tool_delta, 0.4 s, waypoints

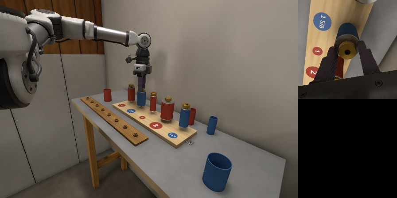R -29 194 682, 0 100 0, 30 0 95, 35. Base. Camera 327, 2 35 94, 100 -4 0

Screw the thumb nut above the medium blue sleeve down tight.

R500500500500500500486
